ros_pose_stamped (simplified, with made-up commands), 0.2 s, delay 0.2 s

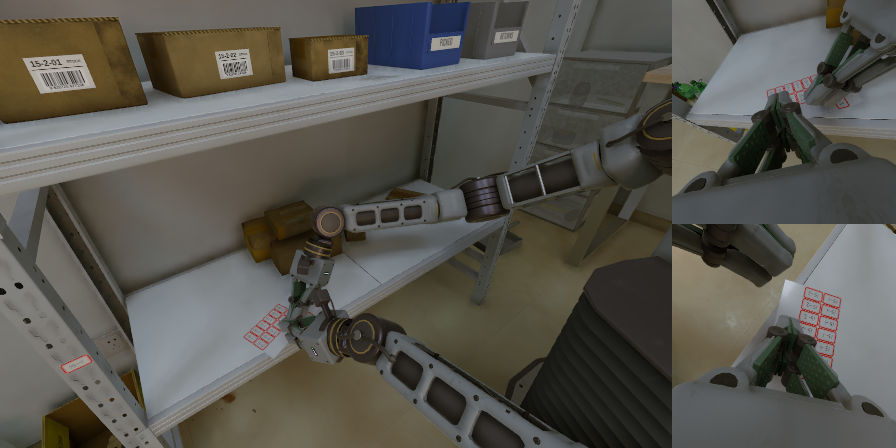R 706 -348 32, 40 44 -80, 74 -67 -1, 0. L 717 -275 69, 63 -59 -51, -69 -73 -1, 0. Camera 662 156 607, -9 -83 -55, -99 13 -3
right_pose: {position: {x: 0.7064, y: -0.3479, z: 0.0322}, orientation: {x: -0.869, y: -0.383, z: -0.286, w: 0.129}}
right_gripper: {position: 0.0000}
left_pose: {position: {x: 0.7172, y: -0.2752, z: 0.0685}, orientation: {x: 0.806, y: -0.323, z: 0.463, w: 0.178}}
left_gripper: {position: 0.0000}

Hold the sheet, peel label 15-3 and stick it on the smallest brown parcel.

right_pose: {position: {x: 0.7061, y: -0.3483, z: 0.0243}, orientation: {x: -0.869, y: -0.382, z: -0.286, w: 0.129}}
left_pose: {position: {x: 0.7333, y: -0.3000, z: 0.0438}, orientation: {x: 0.766, y: -0.320, z: 0.521, w: 0.196}}
